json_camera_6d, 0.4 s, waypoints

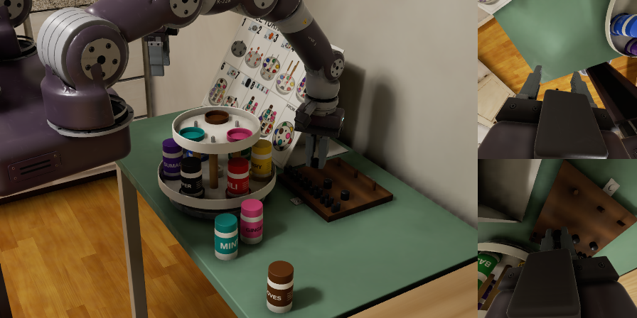R 169 3 1339, -2 88 47, 94 18 -30, 17. L -184 -221 1440, 0 87 49, -8 48 -87, 60. Base. Camera 704, 0 -88 -48
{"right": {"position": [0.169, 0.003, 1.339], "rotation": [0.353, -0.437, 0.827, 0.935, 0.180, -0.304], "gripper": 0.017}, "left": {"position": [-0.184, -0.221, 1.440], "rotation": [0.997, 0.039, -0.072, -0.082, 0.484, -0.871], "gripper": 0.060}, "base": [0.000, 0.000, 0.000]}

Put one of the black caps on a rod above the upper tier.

{"right": {"position": [0.079, -0.105, 1.268], "rotation": [0.352, -0.439, 0.827, 0.936, 0.177, -0.305], "gripper": 0.000}, "left": {"position": [-0.184, -0.221, 1.440], "rotation": [0.997, 0.039, -0.072, -0.082, 0.485, -0.871], "gripper": 0.060}, "base": [0.000, 0.000, 0.000]}
